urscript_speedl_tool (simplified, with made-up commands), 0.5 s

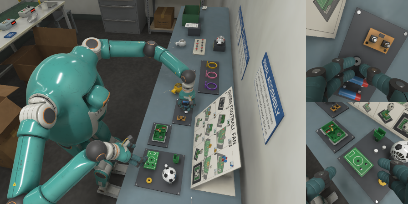R -110 783 455, 51 77 39, 60 1 -80, 68, tips 0 -43 146, 12 42 146, -12 42 146. L 145 886 801, 1 100 0, -99 1 -12, 6, tips 0 12 145, 12 -11 147, -12 -11 147. Base. Camera 936, -4 72 70, 100 6 0

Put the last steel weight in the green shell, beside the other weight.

right: speedl(in_tool([0.000, 0.000, 0.000, 0.00, 0.00, 0.00]), a=5)
right: rq_move(117)
right: set_thumb([0.000, 0.000, 0.000])
right: set_index([0.000, 0.000, 0.000])
right: set_middle([0.000, 0.000, 0.000])
left: speedl(in_tool([0.000, -0.001, 0.021, -0.01, 0.00, -0.01]), a=5)
left: rq_move(213)
left: set_thumb([0.000, 0.014, -0.001])
left: set_index([0.000, -0.013, -0.001])
left: set_middle([0.000, -0.015, 0.000])
set_base([0.000, 0.000, 0.000])
